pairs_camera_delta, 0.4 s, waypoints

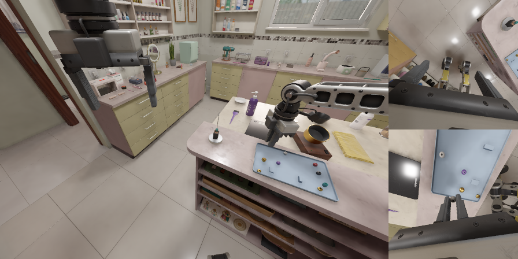R 306 49 520, 0 78 63, 1 63 -78, 14. L -148 -59 274, 0 77 64, 99 -7 9, 110. Base. Camera 1194, 0 -77 -64

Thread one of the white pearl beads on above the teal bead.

R: position x=-74 y=-59 z=+2 rotation rx=+0.1 ry=-0.1 rz=+0.1 grip=-4 | L: position x=+0 y=+0 z=+0 | base forward=+0 left=+0 turn_left=+0.0
